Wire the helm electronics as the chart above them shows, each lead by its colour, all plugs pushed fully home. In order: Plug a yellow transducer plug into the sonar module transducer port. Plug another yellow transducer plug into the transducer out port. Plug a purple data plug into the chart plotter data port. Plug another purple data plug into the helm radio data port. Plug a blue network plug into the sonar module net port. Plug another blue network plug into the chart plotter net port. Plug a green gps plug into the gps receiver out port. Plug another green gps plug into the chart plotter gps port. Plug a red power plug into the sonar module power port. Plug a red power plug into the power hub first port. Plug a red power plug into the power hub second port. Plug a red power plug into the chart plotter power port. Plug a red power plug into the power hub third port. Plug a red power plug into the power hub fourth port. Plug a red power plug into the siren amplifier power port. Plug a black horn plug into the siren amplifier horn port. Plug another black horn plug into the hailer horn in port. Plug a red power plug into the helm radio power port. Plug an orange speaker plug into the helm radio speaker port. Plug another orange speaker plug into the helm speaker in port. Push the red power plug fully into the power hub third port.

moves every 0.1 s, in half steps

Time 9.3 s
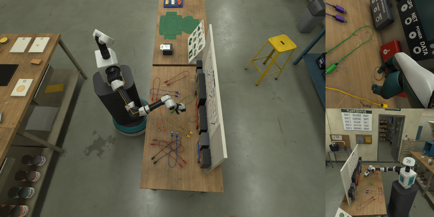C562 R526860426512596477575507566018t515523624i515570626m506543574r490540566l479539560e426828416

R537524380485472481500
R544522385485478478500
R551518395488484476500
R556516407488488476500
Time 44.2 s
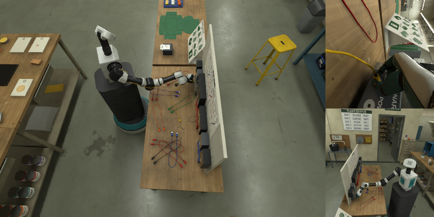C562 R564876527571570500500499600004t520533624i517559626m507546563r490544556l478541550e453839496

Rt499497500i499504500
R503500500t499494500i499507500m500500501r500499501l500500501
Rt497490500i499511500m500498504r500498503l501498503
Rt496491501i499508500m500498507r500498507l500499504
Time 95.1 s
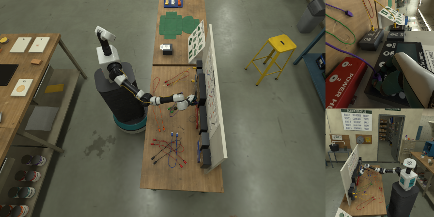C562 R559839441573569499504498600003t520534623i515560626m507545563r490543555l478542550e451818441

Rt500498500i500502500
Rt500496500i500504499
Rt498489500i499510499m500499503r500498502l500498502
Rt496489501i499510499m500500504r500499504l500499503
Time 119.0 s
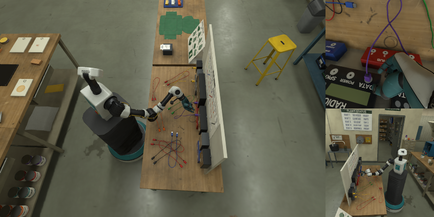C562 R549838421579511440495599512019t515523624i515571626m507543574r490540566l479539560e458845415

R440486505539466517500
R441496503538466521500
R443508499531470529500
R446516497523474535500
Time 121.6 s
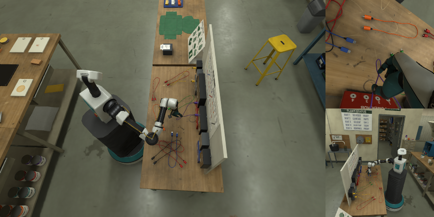C562 R521848411567573485433568531019t515523624i515571626m507543574r490540566l479539560e464817353

B471474500
B469472500
B467470500
B465469500
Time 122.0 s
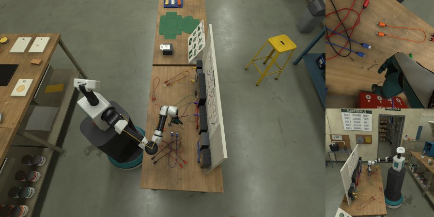C562 R521848393567573485433568531019t515523624i515571626m507543574r490540566l479539560e463818336

B465470500
B467471500
B469473500
B473476500
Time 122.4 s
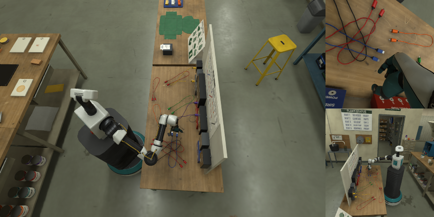C562 R520848375567573485433568531019t515523624i515571626m507543574r490540566l479539560e463818318

B477480500
B483485500
B489490500
B495495500
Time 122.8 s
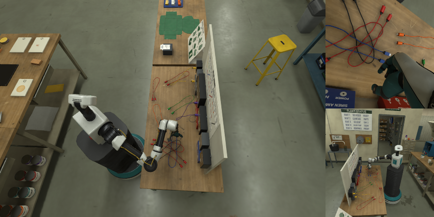C562 R519848367567573486433568532019t515523624i515571626m507543574r490540566l479539560e462818308

hold
hold
hold
hold
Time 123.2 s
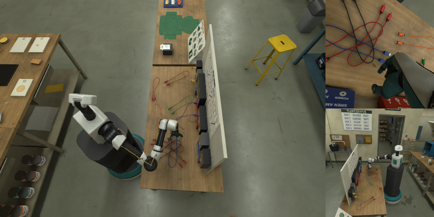C562 R520848367567573485433568531019t515523624i515571626m507543574r490540566l479539560e462818308

hold
hold
hold
hold
R490508510508490514500
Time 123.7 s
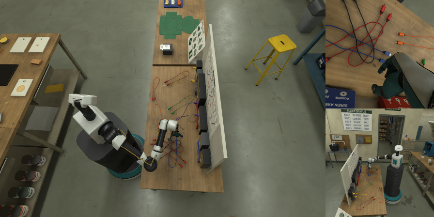C562 R520848367567573485433568531019t515523624i515571626m507543574r490540566l479539560e462818308

R482522519517480530500
R476532522524472542500
R473538527529468546500
R469540525535468547500
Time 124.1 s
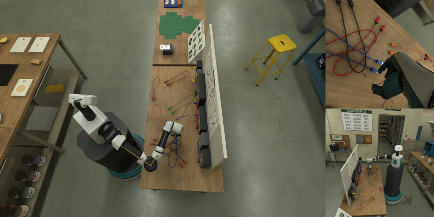C562 R516854371551586503417548528019t515523624i515571626m507543574r490540566l479539560e463816308

R466542525539468546500
R464540519541470542500
R463538517541472539500
R469530512534480529500
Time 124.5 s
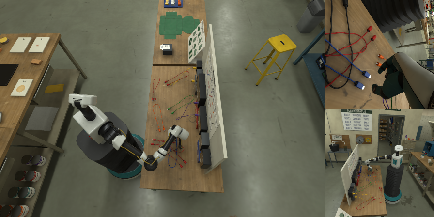C562 R507864377516591539402511514019t515523624i515571626m507543574r490540566l479539560e463820310

R478520510525486521500
R487510506513492510500
hold
hold
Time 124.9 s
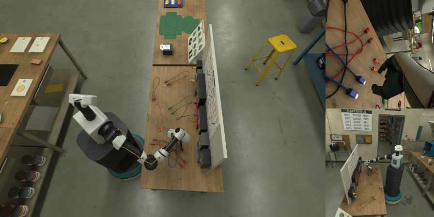C562 R504867379504586550400500508019t515523624i515571626m507543574r490540566l479539560e462823312

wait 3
R497498500
hold
hold
R499496498
hold
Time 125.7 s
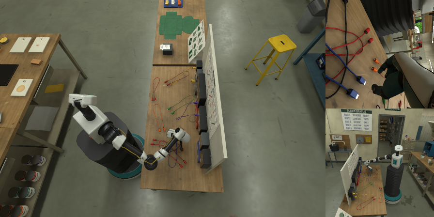C562 R504867379504587550400500508019t515523624i515571626m507543574r490540566l479539560e462823311

R497496500
R497506503507498499500
R498522507520496499500
R499540508534492498500
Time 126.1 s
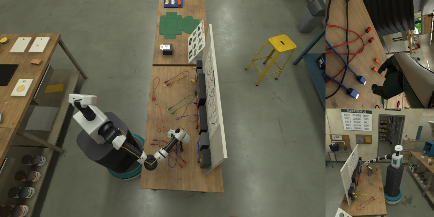C562 R504869379504584555400500507019t515523624i515571626m507543574r490540566l479539560e461823311

R500550510543492499500
R500550510540492499500
R500544510530494499500
R498536507517496499500
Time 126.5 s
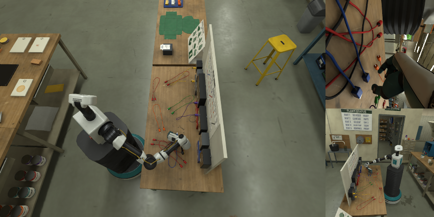C562 R504878382501567575400499502019t515523624i515571626m507543574r490540566l479539560e459830314

R495530504
R496526501
R497522500
R499518498
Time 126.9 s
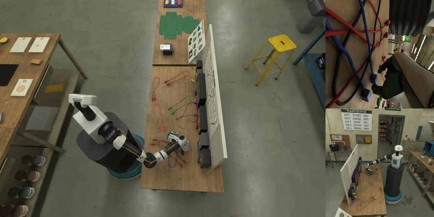C562 R504885382500564577400499501019t515523624i515571626m507543574r490540566l479539560e458833317

R498512501
R498508501
hold
hold
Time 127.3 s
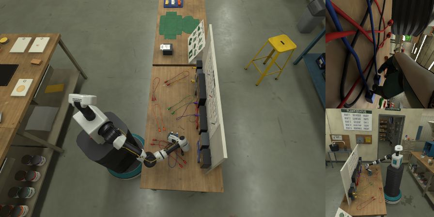C562 R504887382501564577400500501018t513524624i515571626m507543574r490540566l479539560e458835319

hold
R497498500t502502501i500496500
R497496500t502504501i500495500
Ri500494500
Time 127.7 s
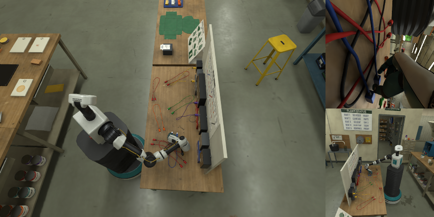C562 R504887382501564576400500501015t514526625i515568626m507543574r490540566l479539560e458835318

Rt501505500i500494500
Rt500506500i500494500
Ri501494500
Rt500505500i501494500
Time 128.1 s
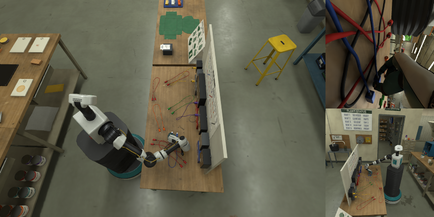C562 R504887382500565576400499501006t515531625i515561626m507543574r490540566l479539560e458835318

Rt501506498i501493498
Rt502520493i503481492m500500498r500501498l500501498
Rt504532485i506470484m500500497r500500497l501500497
Rt505536483i507467482m500500497l501500497
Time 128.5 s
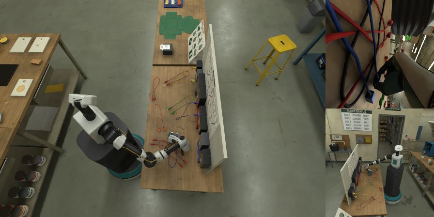C562 R504887382500564576400499501003t515533624i516559625m507544572r490540564l479539558e458835318

Rt504536483i507467482m500500497r500500497l501501497
Rm500500497r500500497l501500498
Rm500500497l500500498
Rm500500497r500500497l500500498
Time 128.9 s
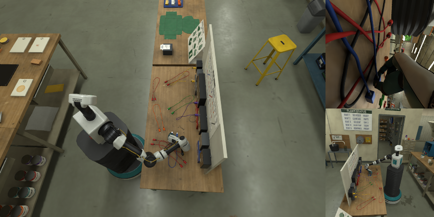C562 R504887382500564576400499501002t515533624i516559625m507544569r490540561l479540555e458835318

hold
Rm500500497r500501497l500501498
hold
Rm500500497l500501498
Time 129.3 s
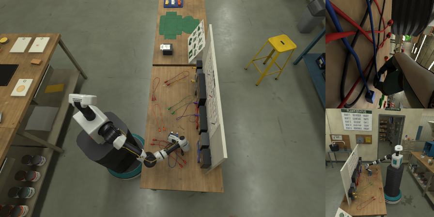C562 R504887382500564576400499501003t515533624i516559625m507544566r490540558l479540553e458835318

Rt505535483m500501498r499501499
R498492501
R497478500
R499460498497500500500m500500499r500501499l500501499
R501440489491504502500
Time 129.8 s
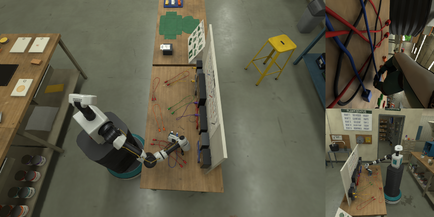C562 R504883382500565576400499501003t515534624i516559625m507545563r490542557l478541551e459833317

R507422479481510505500
R513402462465518510500
R518388449456524515500
R520378445451530516500
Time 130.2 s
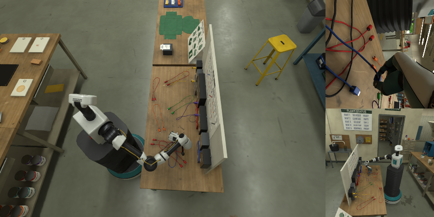C562 R507866375503580560401494513003t515534624i516559625m507545563r490542556l478542551e462819308

R520376445451534516500
R520374451454538516500
R521374455461544518500
R525372464472548523500
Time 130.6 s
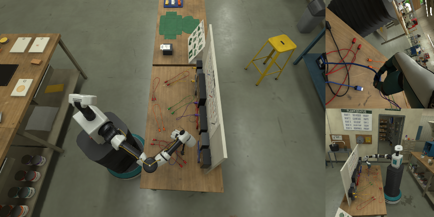C562 R512842364505595532409491540003t515534624i516559625m507545563r490542556l478542551e465801303

R527372470482552522500
R527372483493552521500
R524370491499552518500
R520366499504548512500
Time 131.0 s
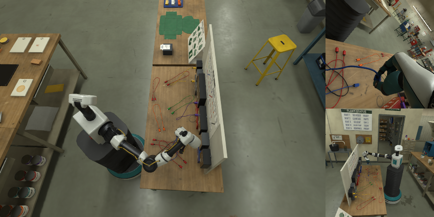C562 R518817359501597524431483570003t515534624i516559625m507545563r490542556l478542551e467795304

R517366502508544504500
R512366503509538495500
R508366501511536488500
R506366498509534480500
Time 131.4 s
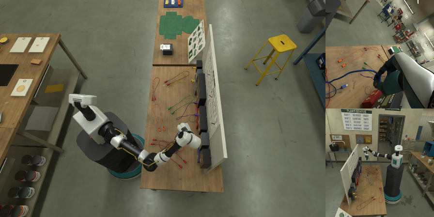C562 R521791359509596528452479585003t515534624i516559625m507545563r490542556l478542551e468791306

R505364493507534471500
R502368493507534461500
R502372493505536455500
R501378492503536449500
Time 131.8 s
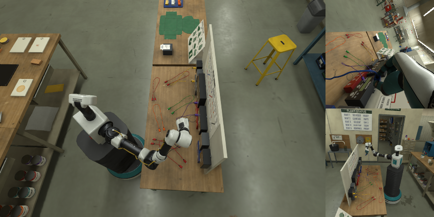C562 R524765357538589527470485594003t515534624i516559625m507545563r490542556l478542551e470787309

R502388493500536446500
R503400495497538446500
R503408495495538445500
R501416494493538444500
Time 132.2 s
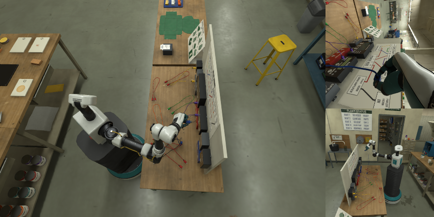C562 R526743354572568512491493599003t515534624i516559625m507545563r490542556l478542551e475785319

R498424494492540445500t506535482r500501500
R492430493489542445500
R487436493487542446500
R481444489483542447500
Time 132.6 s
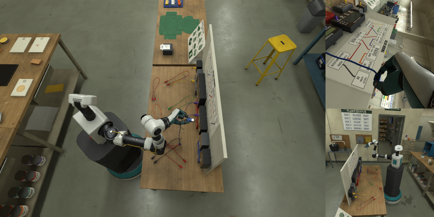C562 R526730352590541489514497599003t515534624i516559625m507545563r490543556l478542551e480786332

R476448486482544448500
R466452483478546451500
R462458484478544456500
R465468485481536469500
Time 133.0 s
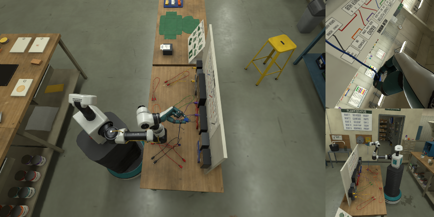C562 R520718346590503456544499590003t515534624i516559625m507545563r490543556l478542550e482788352

R474478490485526478500
R485486494491516489500
hold
hold
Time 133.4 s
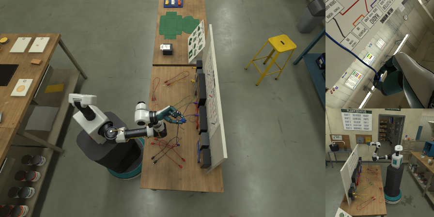C562 R517715344583491445555500583003t516534624i516559625m507545563r490543556l478542550e481789360

hold
hold
hold
R495494504
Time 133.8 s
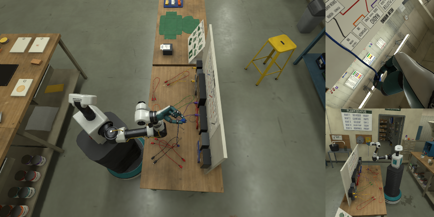C562 R517715344583491445555500583003t516534624i516559625m507545563r490543556l478542550e481789360

hold
hold
hold
R496494501
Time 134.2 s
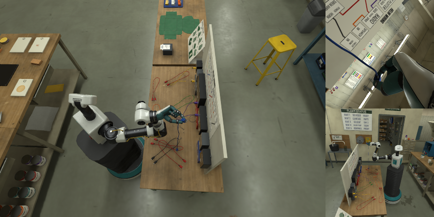C562 R517715345583491445555500583003t516534624i516559625m507545563r490543556l478542550e481789361

hold
hold
hold
hold
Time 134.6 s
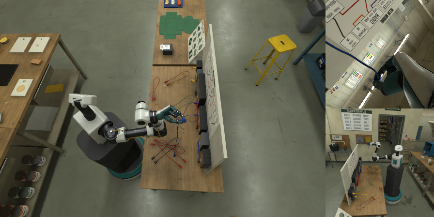C562 R517715345583491445555500583003t516534624i516559625m507545563r490543556l478542550e481789362

hold
hold
hold
hold
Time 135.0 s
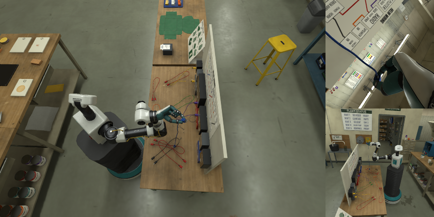C562 R517715345583491445555500583003t516534624i516559625m507545563r490543556l478542550e481789362

hold
hold
hold
hold
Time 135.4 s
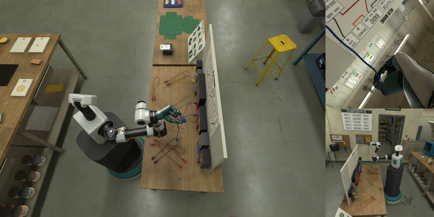C562 R517715345583491445555500583003t516534624i516559625m507545563r490543556l478542550e481789362

hold
hold
hold
hold
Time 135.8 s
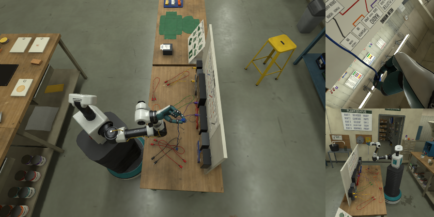C562 R517715345583491445555500583003t516534624i516559625m507545563r490543556l478542550e481789362

hold
hold
hold
hold
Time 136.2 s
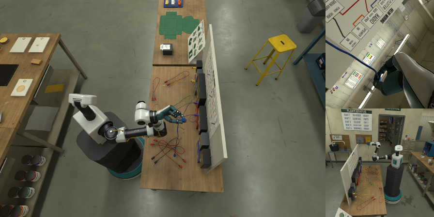C562 R517715345583491445555500583003t516534624i516559625m507545563r490543556l478542550e481789362

hold
hold
hold
hold
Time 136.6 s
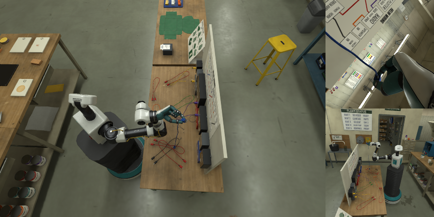C562 R517715345583491445555500583003t516534624i516559625m507545563r490543556l478542550e481789362

hold
hold
hold
hold
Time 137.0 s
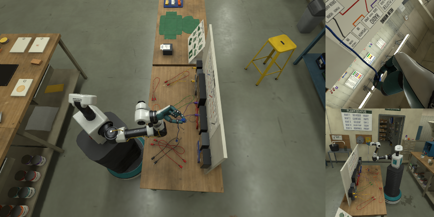C562 R517715345583491445555500583003t516534624i516559625m507545563r490543556l478542550e481789362

hold
hold
hold
hold
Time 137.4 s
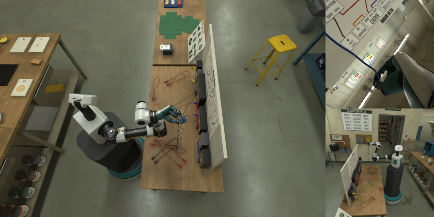C562 R517715345583491445555500583003t516534624i516559625m507545563r490543556l478542550e481789362

hold
hold
hold
hold
